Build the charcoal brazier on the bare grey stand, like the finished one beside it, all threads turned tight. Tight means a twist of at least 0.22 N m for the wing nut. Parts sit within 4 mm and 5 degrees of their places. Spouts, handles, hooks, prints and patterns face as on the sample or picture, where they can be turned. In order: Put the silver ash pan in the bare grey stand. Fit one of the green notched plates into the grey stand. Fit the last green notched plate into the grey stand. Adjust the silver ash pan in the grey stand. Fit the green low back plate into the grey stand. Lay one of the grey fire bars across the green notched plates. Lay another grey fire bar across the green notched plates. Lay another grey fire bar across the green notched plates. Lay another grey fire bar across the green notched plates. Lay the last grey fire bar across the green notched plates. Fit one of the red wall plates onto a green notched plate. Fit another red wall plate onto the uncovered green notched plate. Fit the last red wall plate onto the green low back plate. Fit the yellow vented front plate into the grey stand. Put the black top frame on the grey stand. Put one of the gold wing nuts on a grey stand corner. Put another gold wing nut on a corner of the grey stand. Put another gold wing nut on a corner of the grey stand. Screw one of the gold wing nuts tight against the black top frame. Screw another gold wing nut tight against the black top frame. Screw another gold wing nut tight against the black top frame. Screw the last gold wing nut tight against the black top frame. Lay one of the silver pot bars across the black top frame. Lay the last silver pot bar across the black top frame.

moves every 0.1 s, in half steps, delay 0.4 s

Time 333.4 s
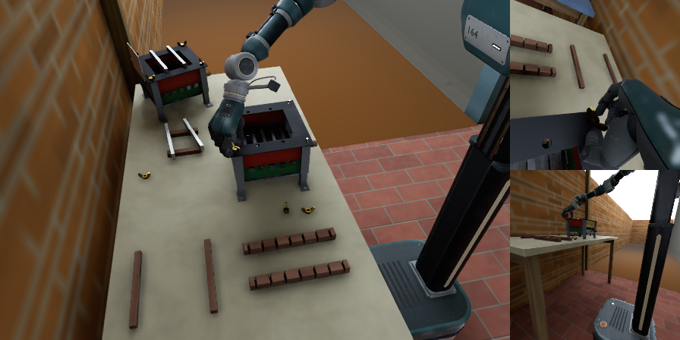C543 R479657431500600494455495411014t517526606i518567608m506544570r491540563l479539557e543575505

hold
Rm500499500
R504496498
R502484498502500500500
R502468498m500500498
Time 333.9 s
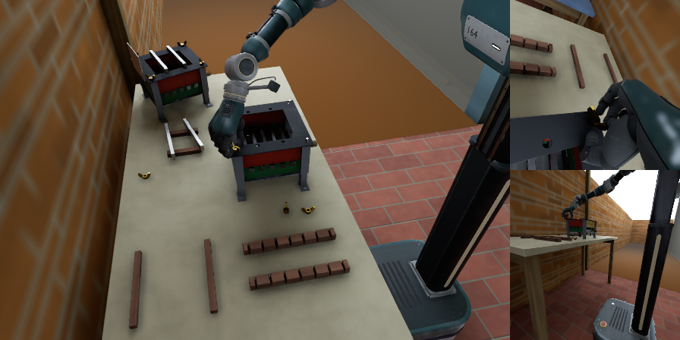C543 R479657431501600494455495411014t517526606i518567608m506544578r490540566l478539559e543575505

R502452498m500500497
R504448498e501466510
R502452498
R502462498
R504480498
hold
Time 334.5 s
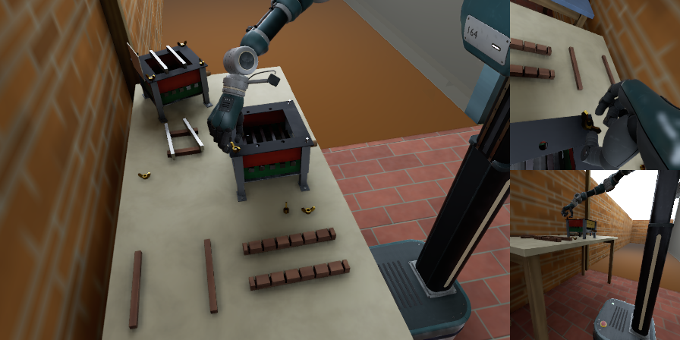C543 R479652431501600494455495411014t517526606i518567608m506543576r490540566l478539559e543572506

hold
hold
B502500500
B507499500
B514497500
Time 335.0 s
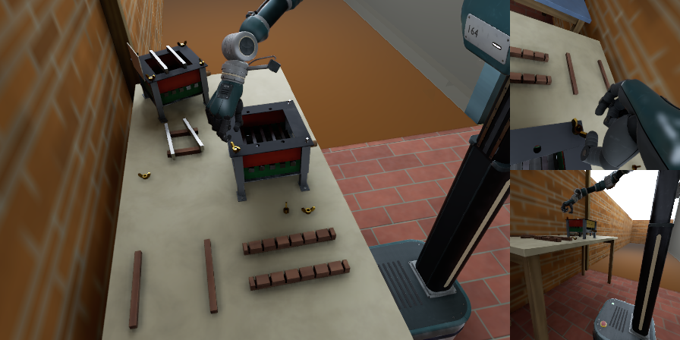C543 R479644431500600494455495411014t517526606i518567608m506543575r490540566l478539559e543566507

B521496500
B528495500
B534494500
B539492500
B543491500
B546491500
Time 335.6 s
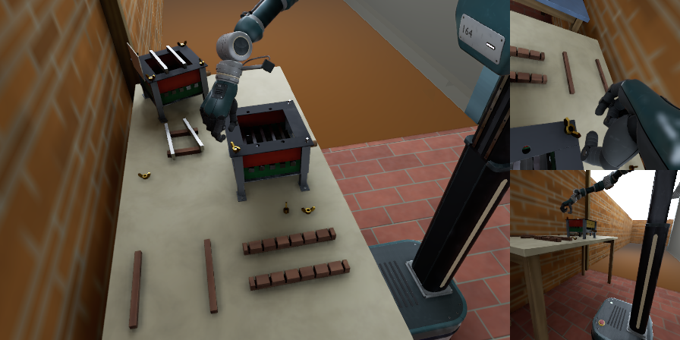C543 R474644431500600494455495411014t517526606i518567608m506543575r490540566l478539559e538567507

B548491499
B549491499
B549491500
B548491500
B545491500
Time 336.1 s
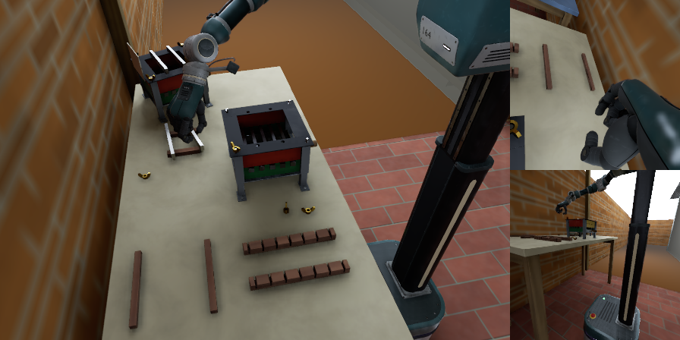C543 R452644431501600494455495411014t517526606i518567608m506543575r490540566l478539559e516566508

B542492500
B538493500
B533494500
B527495500
B521496500
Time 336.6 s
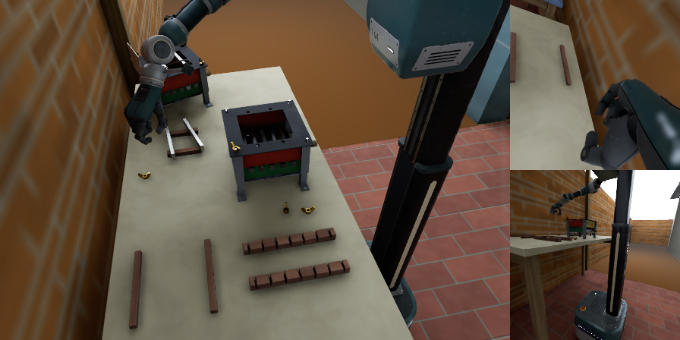C543 R425644432501600494455495411014t517526606i518567608m506543575r490540566l478539559e490566508

B514497500
B506499500
hold
hold
hold
